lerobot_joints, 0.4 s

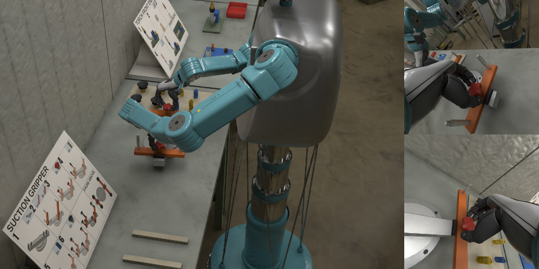R joints 17 14 -43 103 -13 -89 66, 429 -132 944, 0 0 -100, 92 -40 0, 37, tips 14 20 124, 25 73 125, 6 72 125. L joints 55 26 -76 71 98 -70 -86, 406 97 945, 0 0 -100, 48 88 0, 38, tips 14 -20 125, 24 -73 125, 6 -73 125. Torso joints 483. Base. Camera 20 1511 2167, 13 -77 -63, -99 -17 1
{"right_j1.pos": 16.5, "right_j2.pos": 14.3, "right_j3.pos": -43.0, "right_j4.pos": 102.6, "right_j5.pos": -13.2, "right_j6.pos": -88.6, "right_j7.pos": 65.6, "right_grip.pos": 39, "right_thumb_x.pos": 14.4, "right_thumb_y.pos": 20.1, "right_thumb_z.pos": 124.3, "right_index_x.pos": 24.8, "right_index_y.pos": 72.8, "right_index_z.pos": 125.3, "right_middle_x.pos": 5.8, "right_middle_y.pos": 72.2, "right_middle_z.pos": 124.8, "left_j1.pos": 54.6, "left_j2.pos": 26.5, "left_j3.pos": -75.9, "left_j4.pos": 71.1, "left_j5.pos": 98.1, "left_j6.pos": -69.7, "left_j7.pos": -86.1, "left_grip.pos": 39, "left_thumb_x.pos": 14.3, "left_thumb_y.pos": -20.2, "left_thumb_z.pos": 124.6, "left_index_x.pos": 24.0, "left_index_y.pos": -72.8, "left_index_z.pos": 125.2, "left_middle_x.pos": 6.2, "left_middle_y.pos": -73.0, "left_middle_z.pos": 125.4, "t1.pos": 483.4, "forward.pos": 0.0, "left.pos": 0.0, "turn_left.pos": 0.0}

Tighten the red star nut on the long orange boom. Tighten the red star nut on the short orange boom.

{"right_j1.pos": 21.6, "right_j2.pos": 31.6, "right_j3.pos": -48.4, "right_j4.pos": 106.5, "right_j5.pos": 15.2, "right_j6.pos": -63.9, "right_j7.pos": 35.3, "right_grip.pos": 52, "right_thumb_x.pos": 15.4, "right_thumb_y.pos": 14.0, "right_thumb_z.pos": 124.3, "right_index_x.pos": 23.8, "right_index_y.pos": 78.8, "right_index_z.pos": 125.3, "right_middle_x.pos": 5.8, "right_middle_y.pos": 79.2, "right_middle_z.pos": 124.8, "left_j1.pos": 46.5, "left_j2.pos": 37.7, "left_j3.pos": -73.3, "left_j4.pos": 92.7, "left_j5.pos": 74.0, "left_j6.pos": -46.6, "left_j7.pos": -33.2, "left_grip.pos": 52, "left_thumb_x.pos": 15.5, "left_thumb_y.pos": -14.1, "left_thumb_z.pos": 124.4, "left_index_x.pos": 24.0, "left_index_y.pos": -78.8, "left_index_z.pos": 125.2, "left_middle_x.pos": 6.2, "left_middle_y.pos": -79.0, "left_middle_z.pos": 125.4, "t1.pos": 481.6, "forward.pos": 0.0, "left.pos": 0.0, "turn_left.pos": 0.0}
